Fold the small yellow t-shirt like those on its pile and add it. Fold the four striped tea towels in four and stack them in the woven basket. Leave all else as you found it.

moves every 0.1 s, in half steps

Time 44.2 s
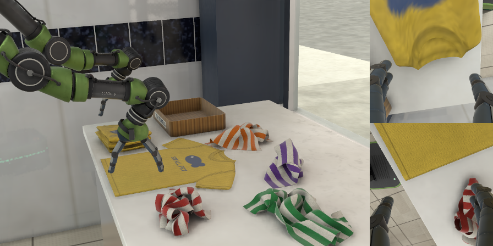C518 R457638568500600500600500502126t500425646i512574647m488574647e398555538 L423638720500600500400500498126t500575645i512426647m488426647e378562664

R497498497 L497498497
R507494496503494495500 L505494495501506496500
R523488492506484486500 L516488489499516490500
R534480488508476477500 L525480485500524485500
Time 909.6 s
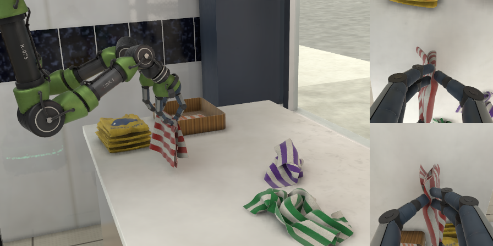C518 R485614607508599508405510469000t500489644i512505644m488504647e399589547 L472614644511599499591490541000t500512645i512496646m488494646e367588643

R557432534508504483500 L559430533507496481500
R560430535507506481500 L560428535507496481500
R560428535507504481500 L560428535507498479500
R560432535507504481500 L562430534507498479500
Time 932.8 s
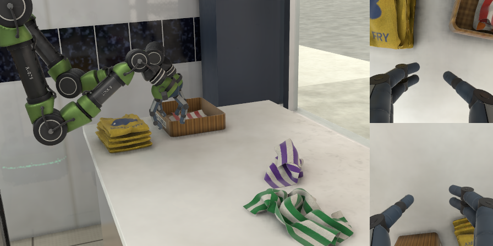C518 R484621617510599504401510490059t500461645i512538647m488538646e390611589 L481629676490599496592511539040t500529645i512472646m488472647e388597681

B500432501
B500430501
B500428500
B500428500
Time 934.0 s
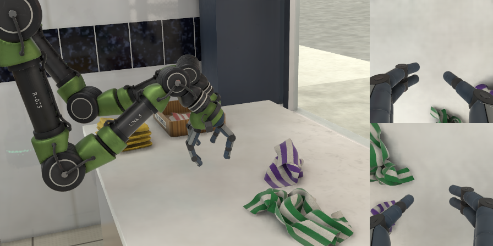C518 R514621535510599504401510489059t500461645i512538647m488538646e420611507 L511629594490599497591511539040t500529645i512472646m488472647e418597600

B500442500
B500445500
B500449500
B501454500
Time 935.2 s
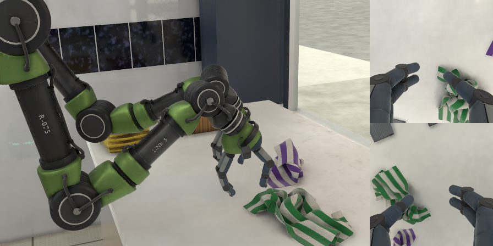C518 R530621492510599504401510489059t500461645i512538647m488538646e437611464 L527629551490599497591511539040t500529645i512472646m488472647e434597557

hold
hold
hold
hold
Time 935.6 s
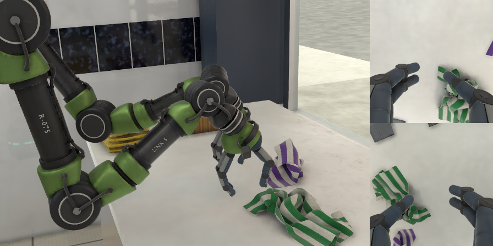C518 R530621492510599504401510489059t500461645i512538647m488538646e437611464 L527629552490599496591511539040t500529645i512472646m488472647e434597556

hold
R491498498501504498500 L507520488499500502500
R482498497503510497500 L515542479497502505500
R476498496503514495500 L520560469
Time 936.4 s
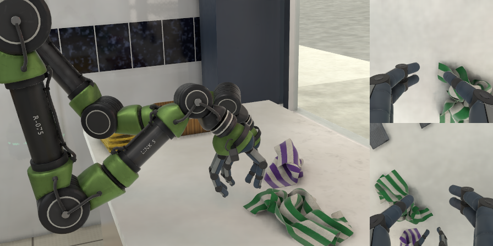C518 R526621491514599506401514500059t500461645i512538647m488538646e431612462 L532642545484599494591517538040t500529645i512472646m488472647e440594554

R471498494505516495500 L522572469497502505500
R471498494504516493500 L514574477
R473500493504516493500 L507574488
R479498493 L501554496
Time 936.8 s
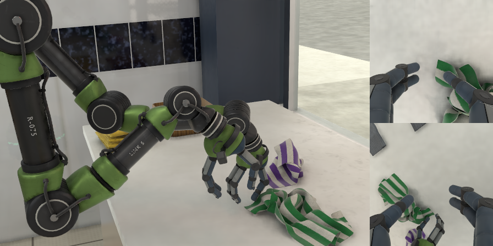C518 R522621490518598507402517509059t500461645i512538647m488538646e425612460 L535654540481598493591520537040t500529645i512472646m488472647e444590552

hold
R492498500501504498500 L496512501
hold
Lt500501500
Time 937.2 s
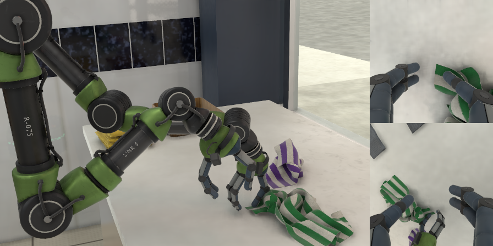C518 R520621489519598508402518512059t500461645i512538647m488538646e423612459 L535658540482598493591519536039t500528645i512472646m488472647e444590552

R498498501500500500500
L494502502
R494498500500500500500 L483502507
R487500499502502499500 L468502513
R484500501 L455502519
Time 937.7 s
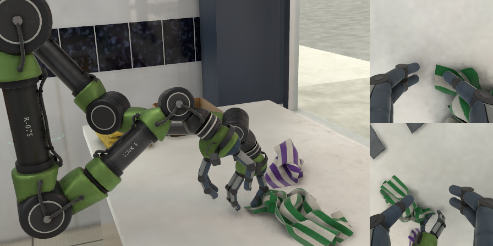C518 R520621489519598508402518512059t500461645i512538647m488538646e422612459 L534658541483598493591519536039t500528645i512472646m488472647e443591552

R481498499501504498500 L450502520t500502501
R482498501501504498500 L448502523
R481498499501504498500 L448504523498500501500
R482498501502504499500 L448504523
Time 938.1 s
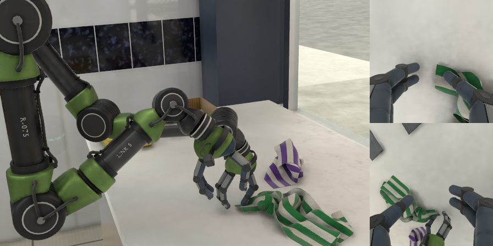C518 R517621489521597508403519514059t500461645i512538647m488538646e419612458 L527658544483598493591518536040t500529645i512472646m488472647e435597554

R481498499502504499500 L448504523
R482500501502504499500 L446506524
R479500500501504498500 L446506524
R480498502501504498500 L446506522
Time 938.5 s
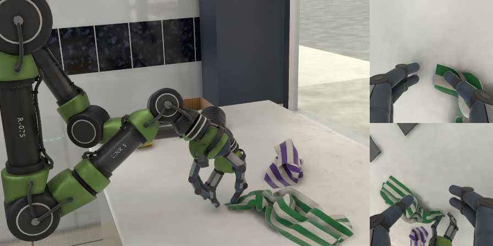C518 R515621489521597509403520517059t500461645i512538647m488538646e417612456 L520658547484598493591518536040t500529645i512472646m488472647e427601557

R482498501501504498500 L448506521
R487498499 L461506515
Lt500501501
hold
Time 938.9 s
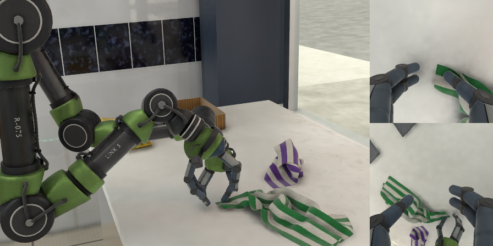C518 R513620489522597509404520518059t500461645i512538647m488538646e415612455 L514658550484598493592518536040t500529645i512472646m488472647e421604558

hold
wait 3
R497500503
hold
hold
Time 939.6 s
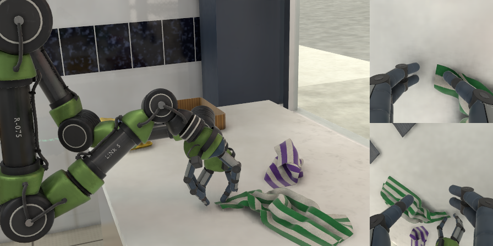C518 R513621489522597509404520519059t500461645i512538647m488538646e414611455 L514658550484598493591518536039t500529646i512472646m488472647e421604558

hold
Lt500502500
hold
B499502500
B495508500
B489517500
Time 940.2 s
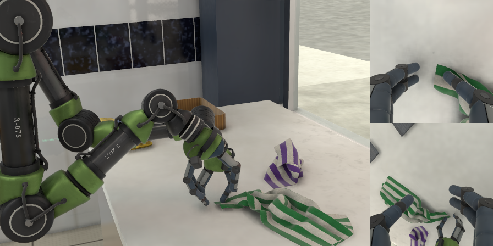C518 R512621489522597509404520519059t500461645i512538647m488538646e413611456 L513658550483598493591518536039t500529645i512472646m488472647e420604559

L489504505499500502500 B483526499
B477535499
Lt500503501 B472543499
B468549499
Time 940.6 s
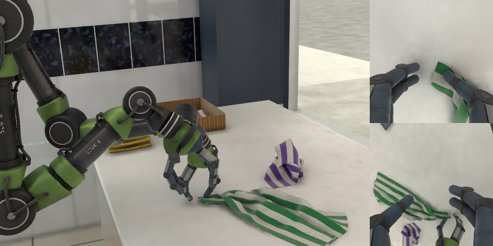C518 R498621499522597509404520519059t500461645i512538647m488538646e400611465 L500658560483598493592518536040t500529645i512472646m488472647e407605568

B466553499
Lt500502501 B464556499
B462558498
B461559498
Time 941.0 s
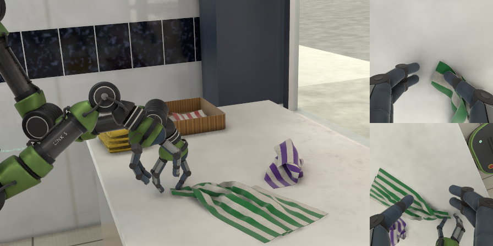C518 R476621515522597509404520519059t500461645i512538647m488538646e378611482 L478658576483598493592518535040t500530645i512472646m488472647e385604585

B462558499
B464556499
Lt500501501 B467551499
B471546499
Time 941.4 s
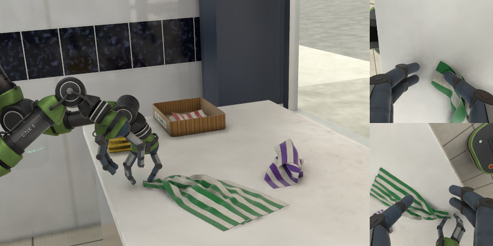C518 R453620532523597509404521520059t500461645i512538647m488538646e356612499 L455658593483598493592518535041t500530646i512472646m488472647e363604601

B475539499
L499506498 B479532499
R501500498 B485523499
B491514500
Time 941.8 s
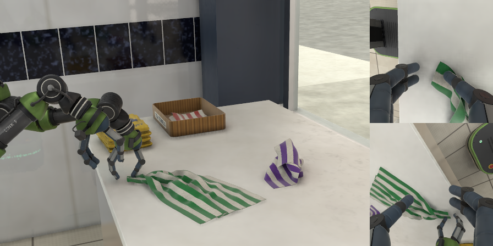C518 R440620542523597509404521520059t500461645i512538647m488538646e342612509 L442658602483598493592518535040t500529646i512472646m488472647e350604611

hold
Lt500501500
hold
hold
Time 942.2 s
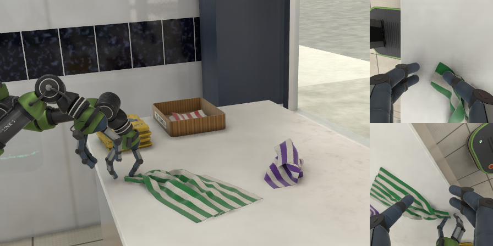C518 R440621542522597509404520520059t500461645i512538647m488538646e341612510 L441658603483598493592518535038t500528645i512472646m488472647e349604612

hold
Lt500504501
hold
hold
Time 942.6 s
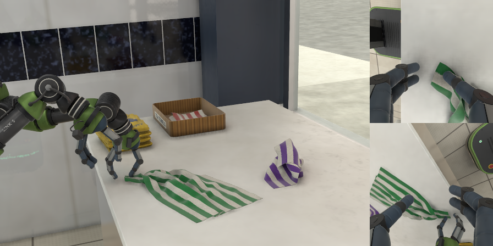C518 R439620542523597509404520520059t500461645i512538647m488538646e341612510 L441658603483598493592518535039t500529645i512472646m488472647e349604612

Lt500503501
hold
hold
L482500503500500500500t500504501
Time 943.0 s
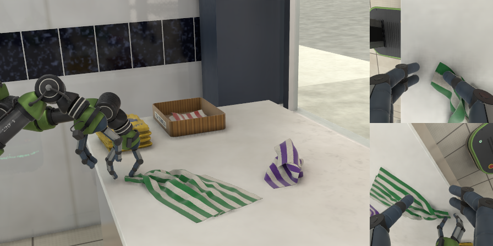C518 R440621542522597509404520520059t500461645i512538647m488538646e341612510 L441658603483598493592518535039t500529645i512472646m488472647e349604612

L468500505500502500500
L455500509
L448502508500502500500
L444502509502502499500
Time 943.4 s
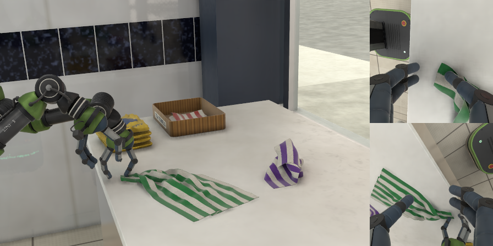C518 R440621542522597509404520520059t500461645i512538647m488538646e341612510 L435658604484598493592517534042t500532646i512472646m488472647e344606613

L444502509502502499500t500499500
L444504509502504499500
L445504511
L444502509t500499500
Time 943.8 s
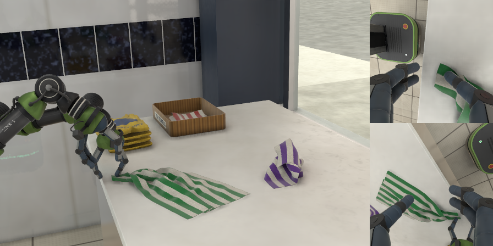C518 R440621542522597509404520520059t500461645i512538647m488538646e341612510 L428658605485599495593516533041t500531646i512472646m488472647e335609614

L444502509500502500500t500499500
L444502509500502500500t500499500
L449502510500504500500t500499500
L460502507500502500500t500499500
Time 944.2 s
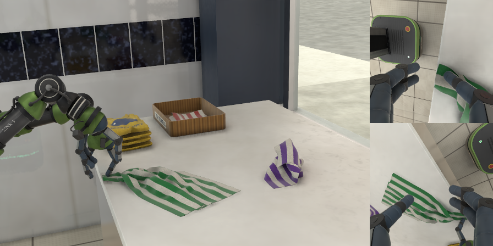C518 R440621542522597509404520520059t500461645i512538647m488538646e341612510 L420658607485599495594515531040t500530646i512472646m488472647e327611615

Lt500499500
Lt500499500
L494502502
hold
hold
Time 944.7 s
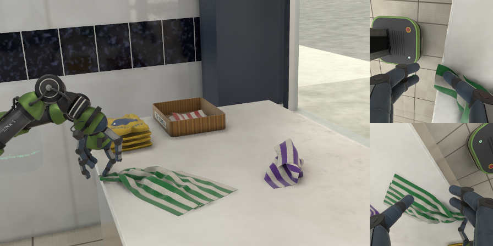C518 R440621542522597509404520520059t500461645i512538647m488538646e341612510 L418658607486599495594515531039t500529645i512472646m488472647e325611616

R491498507503510495500 L494498502502502493500t500497500i500501500m500502500
R487498512506518492500 L492496502506502484500t500494498i500504499m500504499
R482498518509526489500 L493492504508502477500t500498500i500501500m500502500
R481498520511528487500 L493490504509502473500t500501500
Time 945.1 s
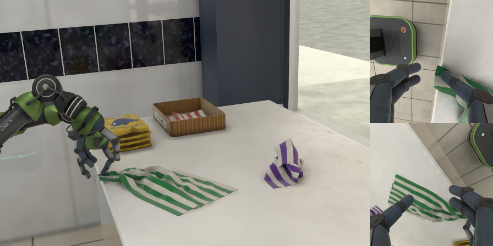C518 R438620544527596510407523529059t500461645i512538647m488538646e340611508 L418658608493600498595507531034t500525645i512474646m488474646e321612616

R485500519511528488500 L495492504509502473500t500503501
R488502518509524489500 L494496502510502470500m500499500
R494504516508518492500 L498500501510502468500
R496506514507514494500 L498504501509502466500
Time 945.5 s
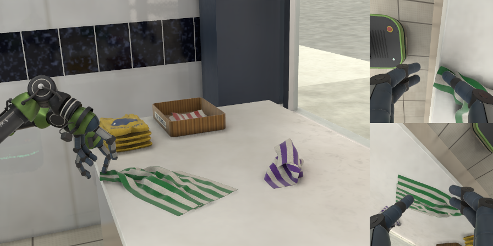C518 R437621547534594511413527542059t500461645i512538647m488538646e338611506 L418657608509600503595490530037t500527645i512474646m488474646e312612617

R497506513507512494500 L498506501511502466500
R499506513507512494500 L499506502511502466500
R499504513507510494500 L499506502511502466500
R499504513507510494500 L499508502511502466500
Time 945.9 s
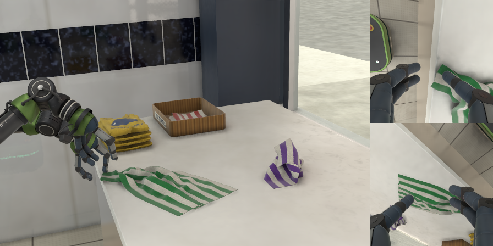C518 R437622549537592512417528548059t500461645i512538647m488538646e338611505 L418658609527596509592471528037t500527645i512474646m488473646e304612619

R499504513507510496500 L499508502511502466500
R499506511507510496500 L498508501511502466500
R499506511507510496500 L498508501511500466500
R499504511507510494500 L500508500509502466500
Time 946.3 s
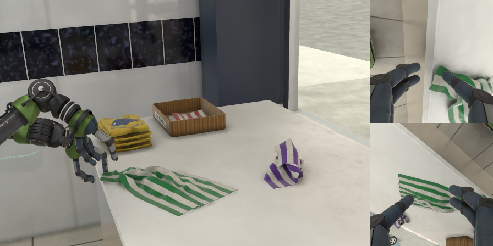C518 R437623551540591513420528553059t500461645i512538647m488538646e338611505 L419659609544589514585454525037t500527645i512473646m488473646e298611622

R498502509 L500506500507502475500
hold
L498500499
R498500501
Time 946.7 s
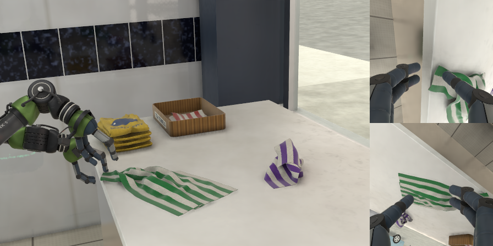C518 R437623552542590513422528556059t500461645i512538647m488538646e338611504 L419660609551584516581446523037t500527645i512473646m488473646e295610623

hold
hold
L502500501501506498500
L503504503500514494500
L505506505500520492500
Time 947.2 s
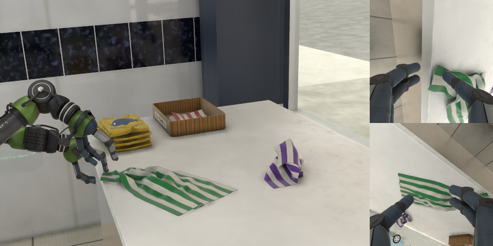C518 R437623552542590513422528556059t500461645i512538647m488538646e338611504 L419660609553584515581445521037t500527645i512473646m488473646e294610623

L505506505500522492500
L503508503500520492500
L502512501500516494500
L502516499
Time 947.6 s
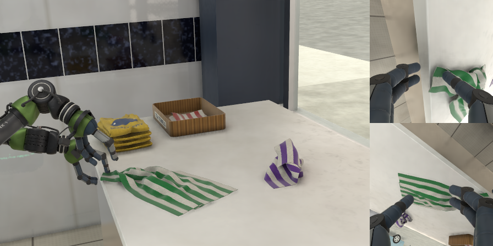C518 R437623552542590513422528556059t500461645i512538647m488538646e338611504 L420661610557581509580442512037t500527645i512473646m488473646e292610622

L502516499
L500512500
hold
hold
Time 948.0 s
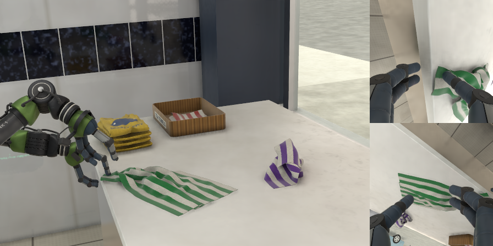C518 R437623552542590513422528556059t500461645i512538647m488538646e338611504 L421663610558581508580441511037t500527646i512473646m488473646e292610622

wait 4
L500502500
hold
hold
L498500501
hold
hold
Lt500495500i500504500m500505500
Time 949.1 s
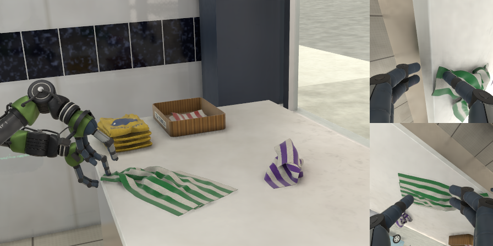C518 R437623552542590513422528556059t500461645i512538647m488538646e338611504 L421664610558581508580441511037t500528646i512473646m488473646e292610622

L496498499
L496496499t500495500i500504500
L494496500t500494500i500504500m500505500
L496496499t500494499i500504500m500505500
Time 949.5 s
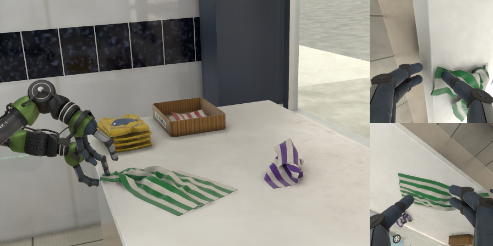C518 R437623552542590513422528556059t500461645i512538647m488538646e338611504 L420663610558581508580441511029t500525646i512478646m488478646e292610622

L496496499t500494499i500504500
L496496499t500494499i500504500m500505500
L496496499t500495500i500504500m500505500
L496496499t500495500i500504500
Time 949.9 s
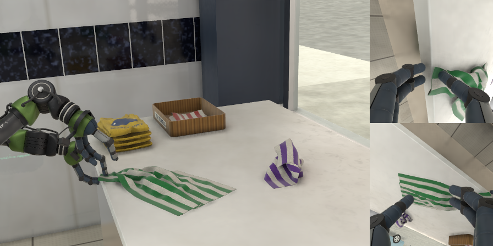C518 R437623552542590513422528556059t500461645i512538647m488538646e338611504 L420663610558581508580441511019t500520645i512482646m488484646e291609622

L496496499t500495500i500504500m500505500
L494496500t500494500i500504500m500505500
L496494499t500494500i500504500m500505500
L498494499t500494499i500504500m500505500
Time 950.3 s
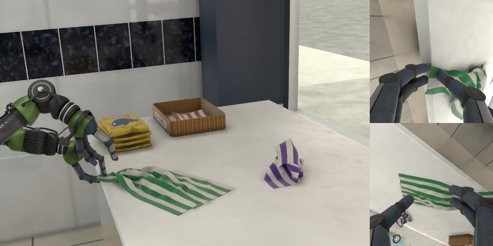C518 R437623552542590513422528556059t500461645i512538647m488538646e338611504 L419662610558581508580441511010t500516646i512487646m488489647e290609622

L500494500t500493499i500504500m500505500
L500494500t500494499i500504500m500505500
L500494500t500495500i500504500m500505500
L500494500t500495500i500505500m500505500
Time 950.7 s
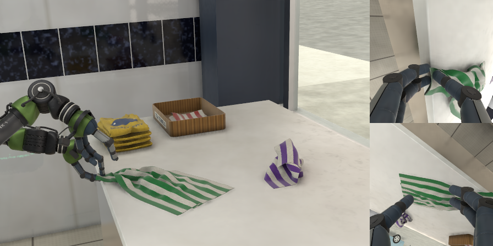C518 R437623552542590513422528556059t500461645i512538647m488538646e338611504 L420661610558581508580441511001t500510646i512491647m488494647e290609622

Lt500495500i500501500m500506500
L500496500t500493499i500500499
Lt500493497i500506498m500507497
Lt500491496i500508498m500508496
hold
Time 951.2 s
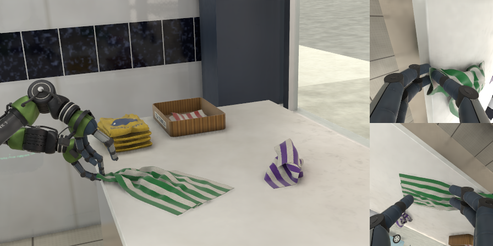C518 R437623552542590513422528556059t500461645i512538647m488538646e338611504 L419660610558581508580441511000t500508647i512491647m488495648e290609622

hold
hold
L500486500501498502500
L502472499
L504460499499494504500
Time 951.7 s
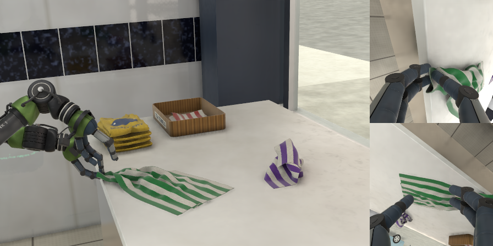C518 R437623552542590513422528556059t500461645i512538647m488538646e338611504 L419658610557582508581442511000t500509647i512492648m488494648e290609623

L503456497498492507500
L503454497496490509500t500491496i500506497m500509496
L503454497499492511500t500490496i500507497m500510496
L507454496499492511500t500489495
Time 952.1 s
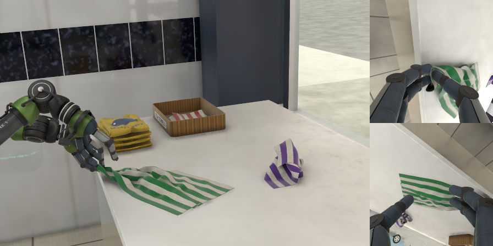C518 R437623552542590513422528556059t500461645i512538647m488538646e338611504 L420651609553584510583446516000t500508647i512493647m488494648e292610622

L510454497499492511500i500507497m500511495
L510454499498492509500t500488494i500508496m500512494
L510456499496492509500t500487493i500508496m500513494
L510454499498492509500t500486493i500508496
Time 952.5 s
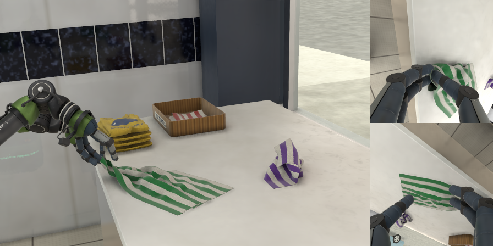C518 R437623552542590513422528556059t500461645i512538647m488538646e338611504 L422645609548587511584450520000t500508646i512495646m488495648e296610622

L510454499498492509500t500487494
L510454499498494509500
L510456499498494509500
L511454501498492509500
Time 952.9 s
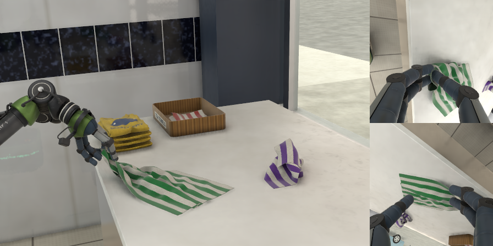C518 R437623552542590513422528556059t500461645i512538647m488538646e338611504 L424638609544589512586455524000t500508646i512495646m488495648e301611620

L511456501498492507500
L506468500497494505500
hold
L499492498
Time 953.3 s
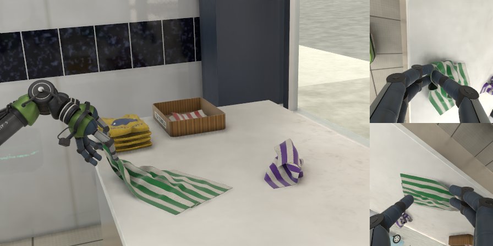C518 R437623552542590513422528556059t500461645i512538647m488538646e338611504 L425633610541590512586457527000t500508646i512495646m488495648e306612619

hold
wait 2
L498498501
R498492499e502494501 L498492501e500494500
R498482499e502484501 L498482501e500484500
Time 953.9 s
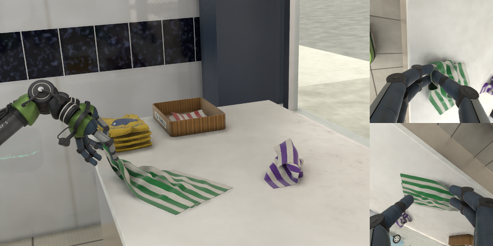C518 R437623552542590513422528556059t500461645i512538647m488538646e338611504 L425633609541591512586458527000t500508646i512495646m488495648e306612619

R498466501e501468502 L498468501e500468500
R498452501e502454501 L498452499e500454500
R498438501e503446503 L498438499e502446499
R498430499e505444505 L498430499e504442499
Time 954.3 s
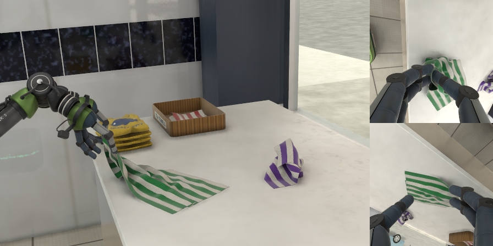C518 R437617552542590513422528556059t500461645i512538647m488538646e338605504 L425627609541591512586458527000t500508646i512495646m488495648e306606619

R498432499e505444503 L498432501e504442499
R498436499e503444503 L498436501e502442499
R498444501e500442500 L498442501e500442500
R498444501e500442500 L498442501e500442500
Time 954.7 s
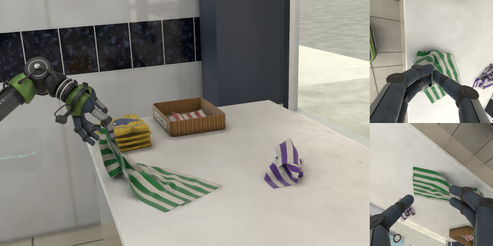C518 R437606552542590513422528556059t500461645i512538647m488538646e339596505 L425617609541591512586458527000t500508646i512495646m488495648e307597619

R498442501e500442500 L498442499e500442500
R498440499e501442502 L498440499e500442500
R498442499e500442500 L496442499e500442500
R498442499e500442500 L496442501e500442500
